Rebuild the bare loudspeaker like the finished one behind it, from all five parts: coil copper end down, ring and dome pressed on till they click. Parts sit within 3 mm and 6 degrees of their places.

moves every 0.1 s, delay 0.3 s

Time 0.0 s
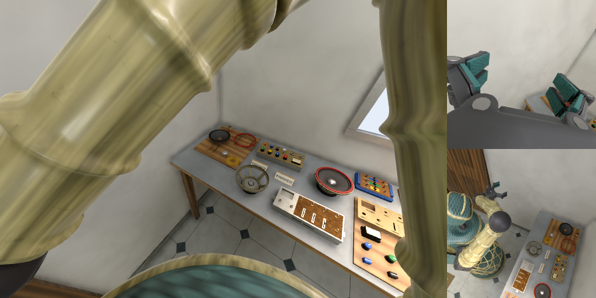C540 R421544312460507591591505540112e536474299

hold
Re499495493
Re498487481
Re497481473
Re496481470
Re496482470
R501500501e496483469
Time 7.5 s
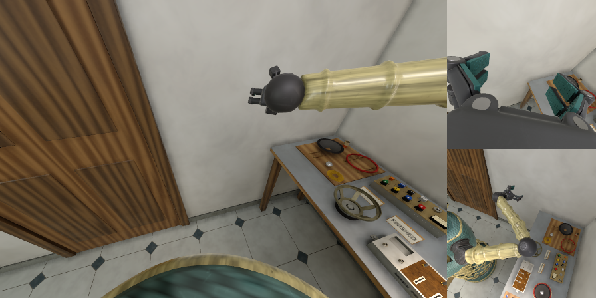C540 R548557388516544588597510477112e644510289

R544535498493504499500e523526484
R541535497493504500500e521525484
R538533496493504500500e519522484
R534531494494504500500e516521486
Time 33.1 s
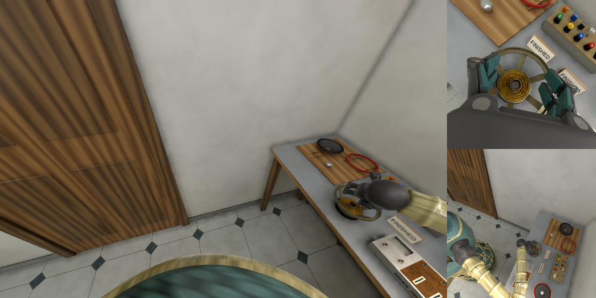C540 R647637338546576546571499430085e685568214

R508493524498487487500
R509497526498487486500e500495515
R509499526498486486500
R509500526498486487500
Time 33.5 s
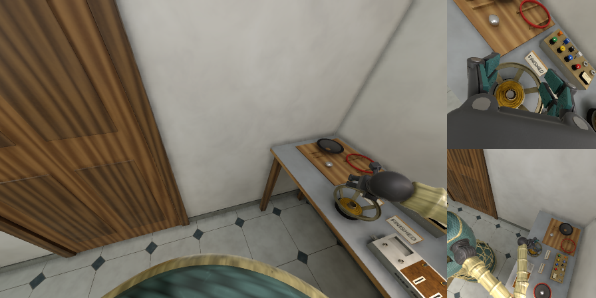C540 R649630344549571551579488440085e685566216

R509501526498486487460
R509502526498486487460
R509503526498486486460
R509503526498486486460
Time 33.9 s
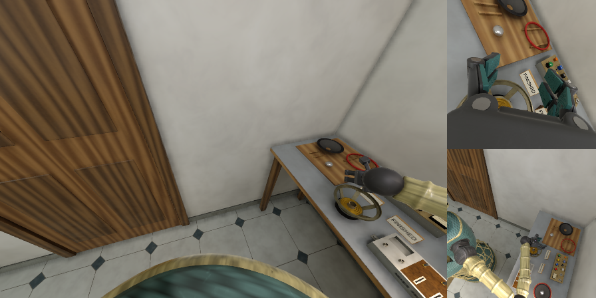C540 R653629356551563558585470458085e685563223

R509504525498486487478
R509504525498486487500
R508503525498486487500
R508504526498486487500
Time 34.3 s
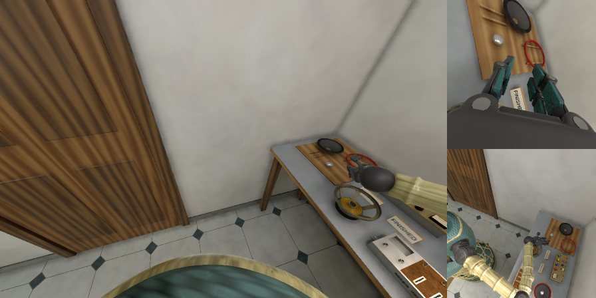C540 R658630367550555567584451477028e684560229

R509505526498486487500
R509506525498486487500
R509506525498486486500
R508506525498486486500
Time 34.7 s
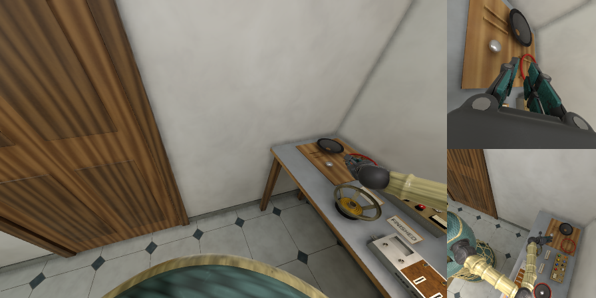C540 R662632378546548575576435496021e683558235

R508506525497486487500
R508506525497487487500
R508507525498486487500
R508508524498486487500
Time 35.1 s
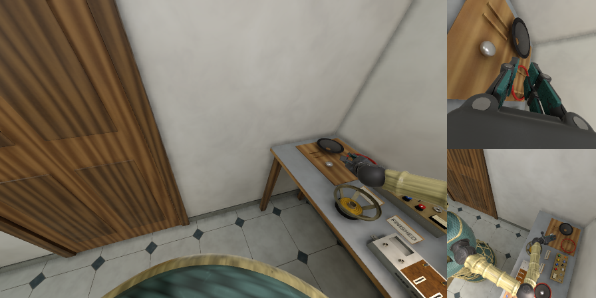C540 R666634389539542582560421512021e682556242

R509508524498486487500
R508509524497486487500
R507510523497486487500
R507510520498488488500
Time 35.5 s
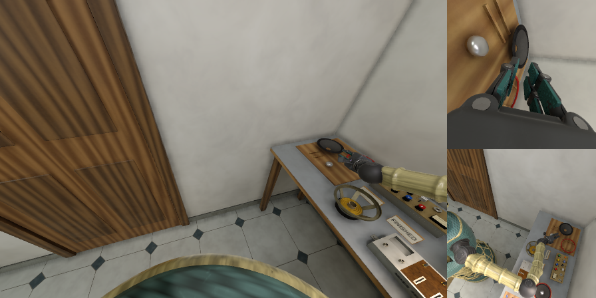C540 R670638400529538588539412526021e680554250

R506510515499490490500
R503507511499493493500
R502504506499495496500
R500501503
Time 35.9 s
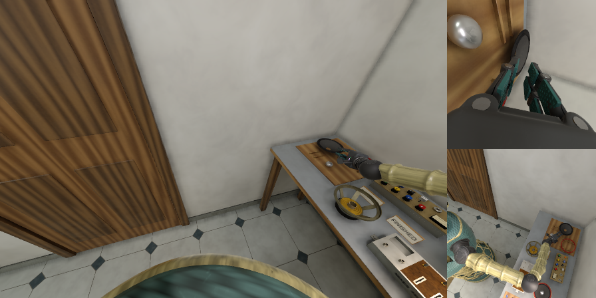C540 R673642410519537591515408535021e679556257

hold
hold
hold
hold
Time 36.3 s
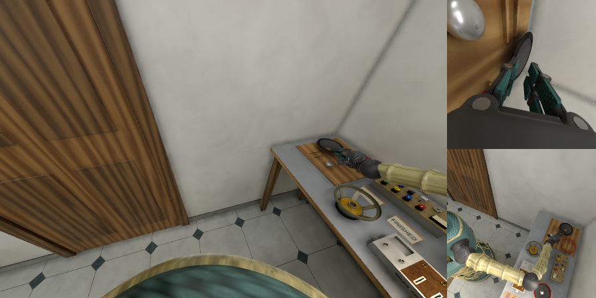C540 R675644414514537592506407537021e678559260

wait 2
R500502501
R501506503
R501510507
R502513510
R502514513500501499500
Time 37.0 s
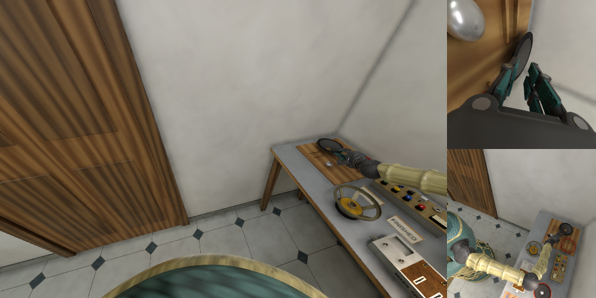C540 R675645414514537592506407537021e678559260

R502514515
R502510516
R502505515
R501500513
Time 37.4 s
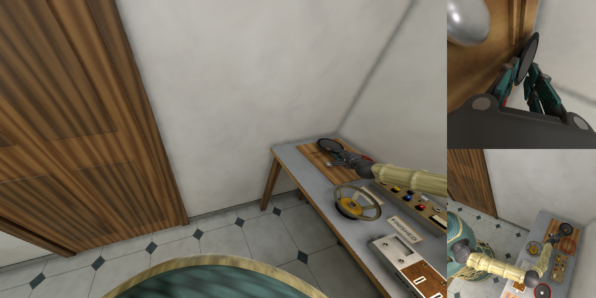C540 R676651419515537592506407537021e677563265

R501497510
R500496506
R500495503
hold
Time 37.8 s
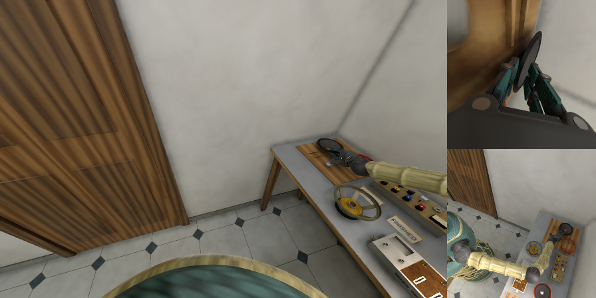C540 R677653425515537592506407537021e675566271

hold
R499499500
R499499500500500500478
hold
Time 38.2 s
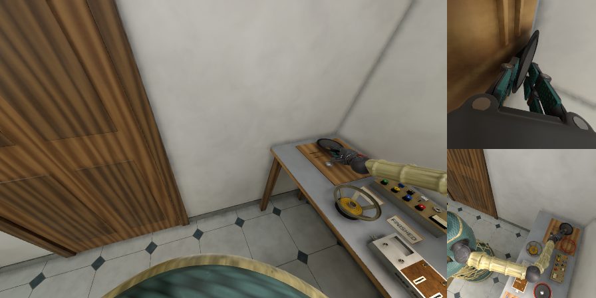C540 R677652426515537591506407537021e674565273

hold
hold
hold
hold
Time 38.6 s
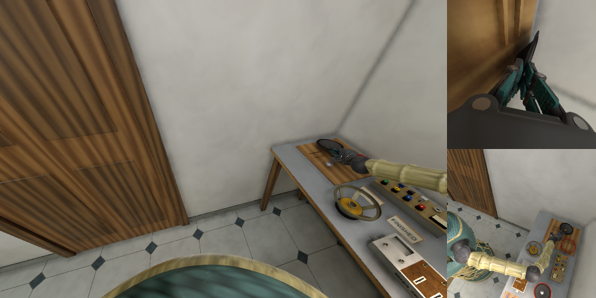C540 R677652426515537591506407537005e674565273

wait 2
R500497500
R500492500e501496499
R499484500e501488499
R499477500e500480500
R498476500e500478500
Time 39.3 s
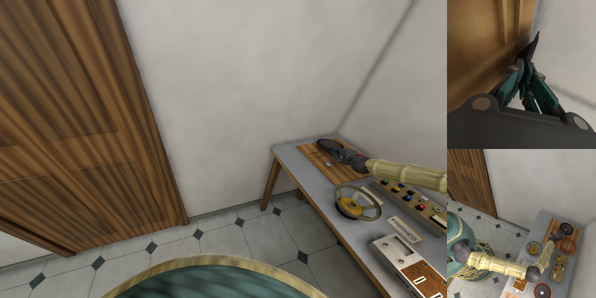C540 R677651426515537591506407537005e674565272

R499476500e500477500
R499476500e500477500
R499478500e500479500
R499480500e500481500
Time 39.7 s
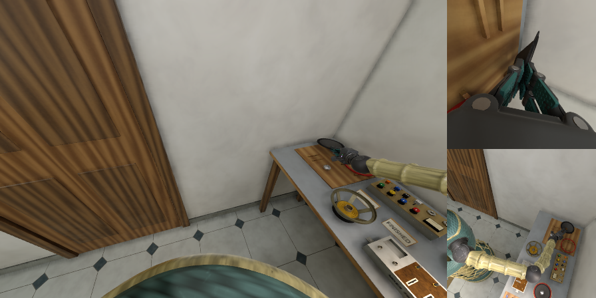C540 R677650426515537591506407537005e675566272

R500480500e500481500
R500480500e500481500
R499481500e500482500
R499482500e500483500
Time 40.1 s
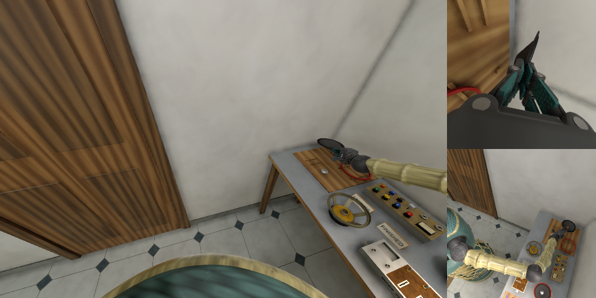C540 R677650426515537591506407537005e675566272

R499486500e500486501
Re500492501
hold
hold
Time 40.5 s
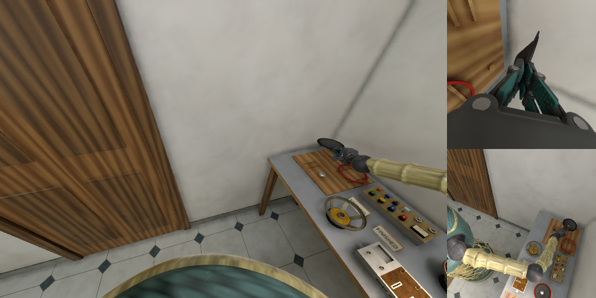C540 R677650426515537591506407537005e674565272

hold
hold
R497498494
R494498486
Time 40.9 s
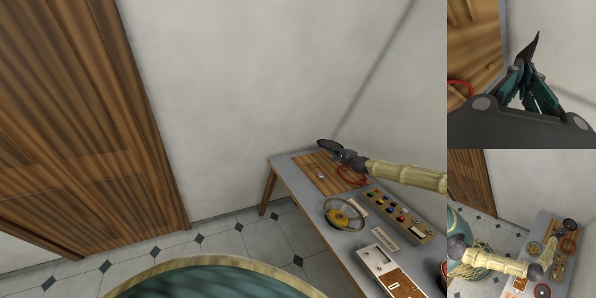C540 R677652426515537591506407537005e674566272

R491498475500501500500
R487498465
R484497456500501500500
R482497450500502500500
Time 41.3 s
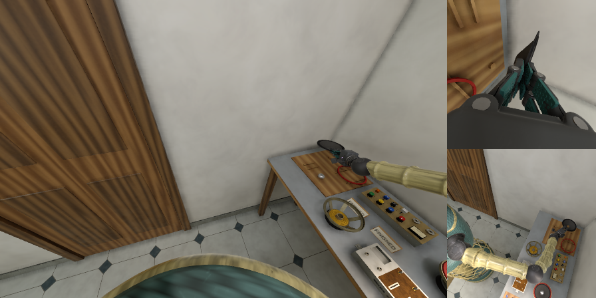C540 R676652422516537591506407537005e675565270

R481498448500502500500
R481498448500502500500
R481499448
R480499447500501500500
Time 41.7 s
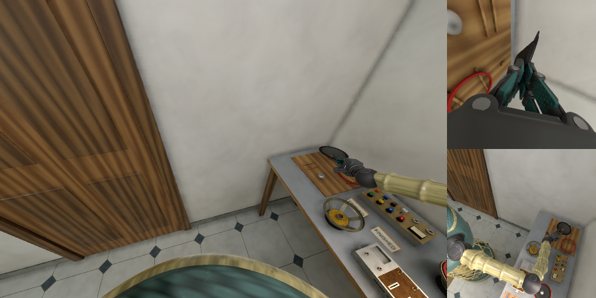C540 R669651403518538591507407537005e680561256

R480499447500502500500
R481499447499502500500
R481500448499502500500
R481501448500502500500
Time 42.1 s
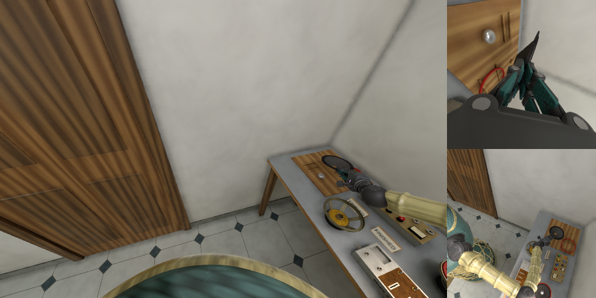C540 R661651380521538590508407537005e684562237

R481502447
R481502447500501500500
R481503448500502500500e488544433
R481505449500502500500
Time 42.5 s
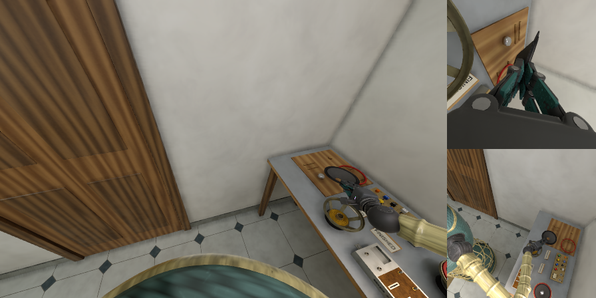C540 R653651358523539589509408537005e685570214

R481508450500502500500
R483511453
R486514462500501500500
R490516472500501500500
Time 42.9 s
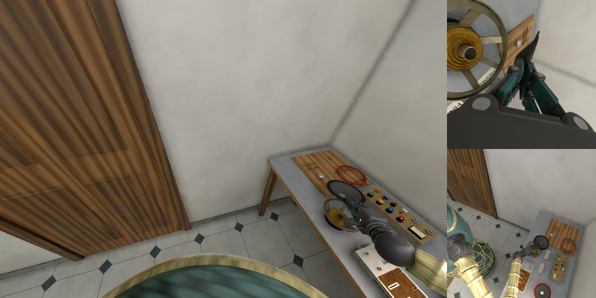C540 R645654335526539588510408538005e680589185

R493514484500501500500
R496511492
R499506497
hold
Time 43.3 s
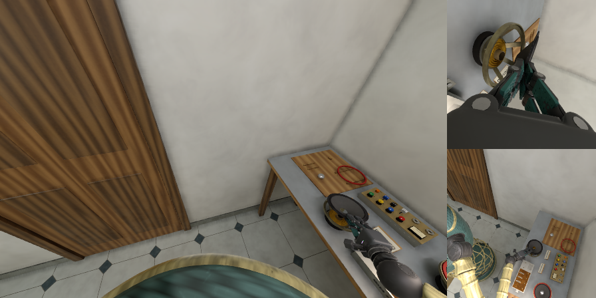C540 R640660320528539588511408537005e672600166

hold
R499499500
hold
hold
hold
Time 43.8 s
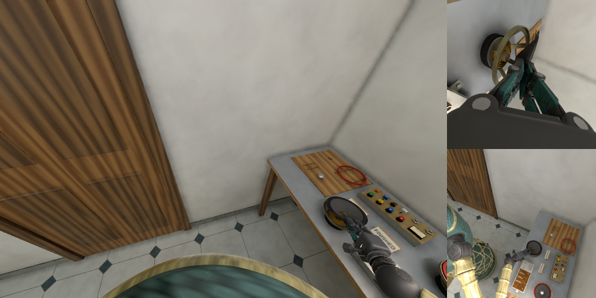C540 R639662318528539588511408538005e670601164

hold
hold
R500500501
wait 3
R500501500
R501503500499500501500
R501505501498500501500
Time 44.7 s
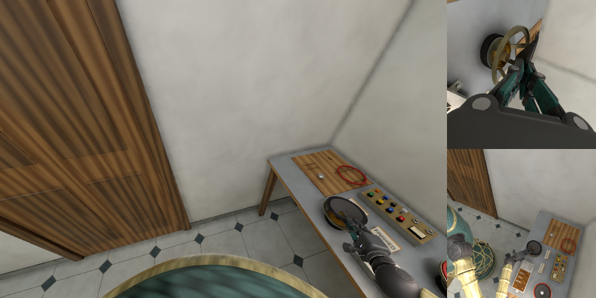C540 R639662319528539588511408538005e671601165

R502506501498500501500
R502507501498501501500
R501507501
R500506502499500500500
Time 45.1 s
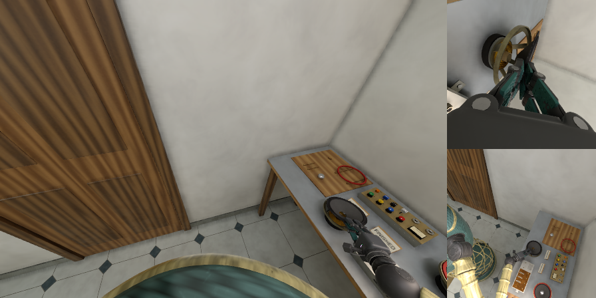C540 R640663319527541587512409539005e671600165

R500504502499499500514
hold
hold
hold
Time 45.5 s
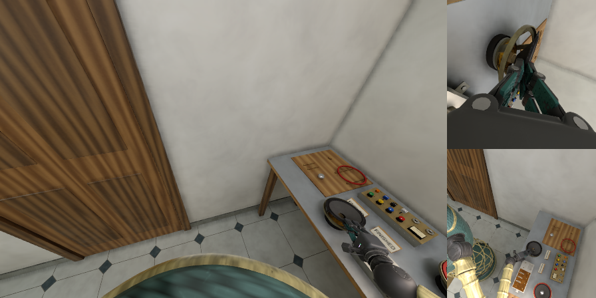C540 R640666319527543586513410541005e672599168

hold
R500500500496501501500
R500500500492501502500
R499499501487500504500
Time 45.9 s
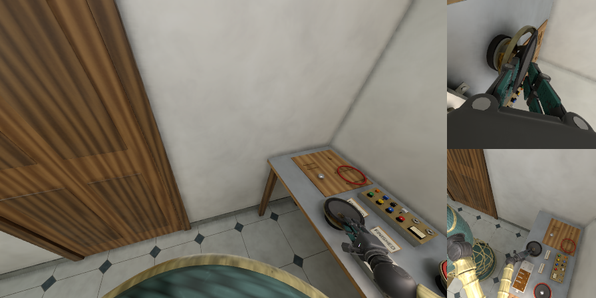C540 R641667319527543586513410541020e673599168

R499498501483500505500
R499499500481500505500
R499499500481500506500
R499499500481500506500
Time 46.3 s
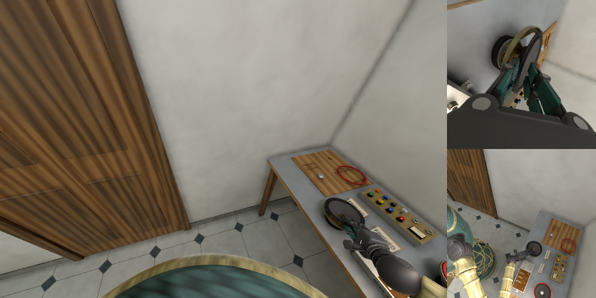C540 R641667319525556579517417553020e675594172

R499500500482501505500
R499501499484501504500
R499501497486500504500
R498501494491500503500
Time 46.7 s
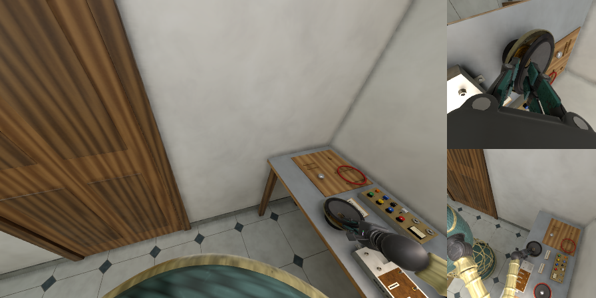C540 R640666319519577561524436574020e679587180

R497502492496500501500
R498502492
R498501494
hold
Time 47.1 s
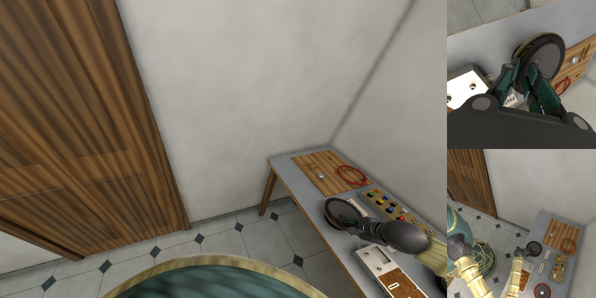C540 R640667318515587547527451583019e681584186

hold
hold
hold
hold
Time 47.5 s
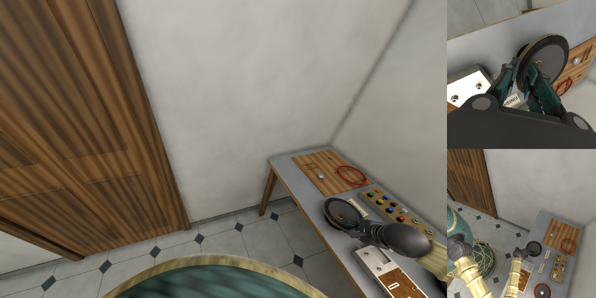C540 R639667316515587546527451583020e680585184

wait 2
R499497500500501501500
R499494500500503502500
R499493502501506503500
R500493503501509504500
R500494504501512506500
R499495505502514508500
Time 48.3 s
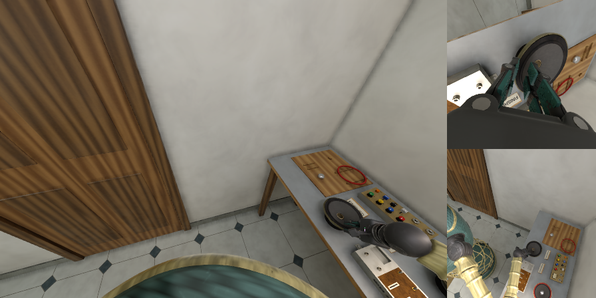C540 R639666316515587546530452582020e680585184

R499496506502516508500
R499497506502516508500
R499498507503516509500
R499498506503516509500
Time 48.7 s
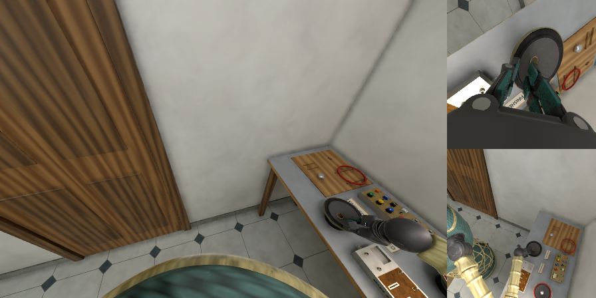C540 R639664318515588546550454573020e681585186

R499499506502516508500
R499499506502516508500
R499501506502514507500
R499502505502511506500
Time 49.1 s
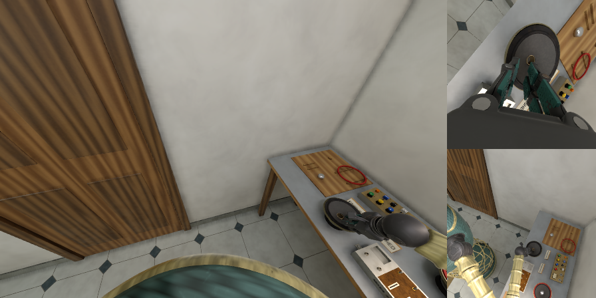C540 R639663320514588545571459557020e682584189

R500503503501508504500
R500504503500505503500
R500504503
R500504503
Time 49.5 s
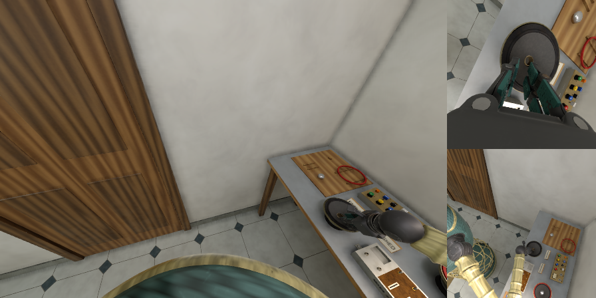C540 R639663323514588545585466541020e683582193

R501503502
R501503502
R500501502
R500499502
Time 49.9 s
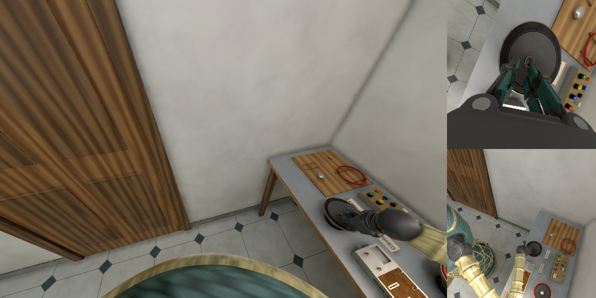C540 R639665324514589544586467538020e683581195

R500496501
R500495501
R499495500
R499496500
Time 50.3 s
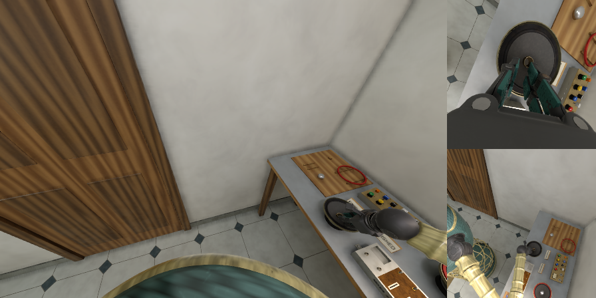C540 R640666325514589544586467538020e683580196

R499497500
hold
hold
hold
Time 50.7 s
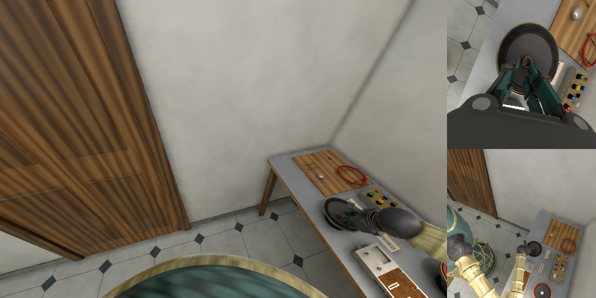C540 R640664325514589544586467538020e683581196

hold
R502496502501501500500
R505491505501503500500
R512488510502505501500
R519487517503508502500
R528489525505511503500
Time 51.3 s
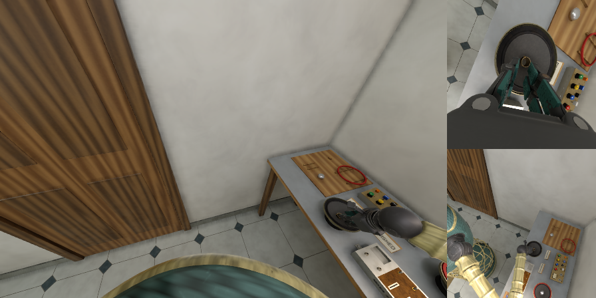C540 R640663325514588545587467537020e683581195

R536492531506513503500
R540496534506515503500
R541499535506515503510
R540502536506515503500
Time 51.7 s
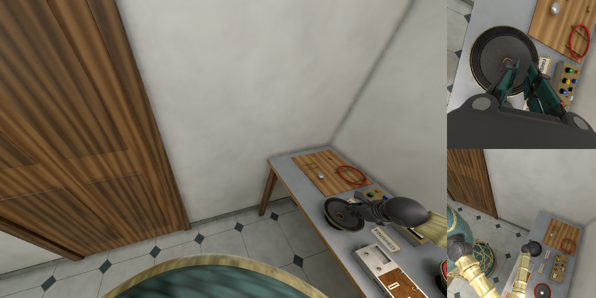C540 R650658334517586548592469523020e684579198

R541503535506515504500
R541504535507515504500
R541505535507515503500
R540507535506515503500
